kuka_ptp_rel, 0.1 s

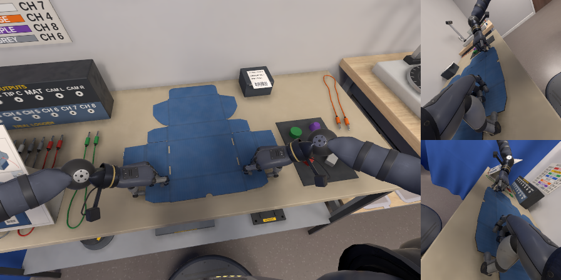R joints 24 65 -53 107 105 -44 -69, 396 -210 6, 4 19 -98, 17 97 19, 32, tips 16 14 108, 16 77 108, 6 44 74, -10 40 66, -21 39 59. L joints 51 58 -88 110 97 -29 -50, 397 123 6, 3 -20 -98, -16 97 -20, 31, tips 16 -14 108, 16 -77 107, 6 -43 75, -10 -40 67, -22 -39 60. Torso joints 755. Camera 123 -11 616, 58 -9 -81, -15 -99 0

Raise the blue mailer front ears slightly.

R: PTP_REL {A1 -2.09, A2 -0.13, A3 2.27, A4 -1.07, A5 5.44, A6 -0.62, A7 -5.13}
R: GRIP(28.3)
R: SET_thumb({thumb_x 0.4, thumb_y 1.7, thumb_z -0.8})
L: PTP_REL {A1 -3.23, A2 0.59, A3 3.48, A4 -0.65, A5 6.93, A6 -0.23, A7 -7.41}
L: GRIP(27.6)
L: SET_thumb({thumb_x 0.3, thumb_y -1.4, thumb_z -0.6})
